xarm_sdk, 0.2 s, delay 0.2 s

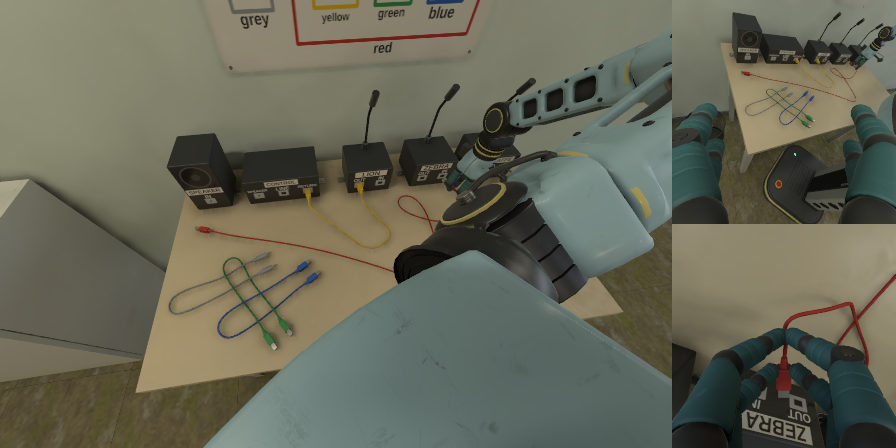R 184 -612 69, 5 -1 -100, 20 98 0, 0, tips 18 -4 131, 19 8 131, -19 12 130, -19 -12 131. L 325 295 362, 31 -81 -49, -81 -49 31, 112, tips 19 66 131, 19 -66 131, -19 -66 131, -19 66 131. Base. Head -45 56. Camera 100 -51 579, 39 -40 -83, -71 -71 0
right.set_servo_cartesian([183.5, -612.0, 69.1, -179.9, 2.9, 168.7])
right.set_gripper_position(0)
right.move_thumb(18.1, -4.3, 131.5)
right.move_index(18.6, 7.5, 131.5)
right.move_middle(-18.6, 12.1, 130.4)
right.move_ring(-18.6, -12.0, 130.6)
left.set_servo_cartesian([324.5, 295.1, 361.8, 148.2, -54.6, -32.0])
left.set_gripper_position(850)
left.move_thumb(18.6, 66.1, 131.0)
left.move_index(18.6, -66.2, 131.0)
left.move_middle(-18.6, -66.2, 131.0)
left.move_ring(-18.6, 66.2, 131.0)
base.move(0.0, 0.0, 0.0)
head.move(-45.1, 56.0)

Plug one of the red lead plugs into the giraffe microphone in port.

right.set_servo_cartesian([118.4, -703.4, 60.8, -181.5, -0.2, 158.4])
right.move_thumb(18.5, 26.4, 109.5)
right.move_index(18.6, -34.7, 95.3)
right.move_middle(-18.6, -28.0, 99.6)
right.move_ring(-18.6, 28.8, 98.8)
left.set_servo_cartesian([324.7, 295.0, 361.7, 148.3, -54.6, -32.0])
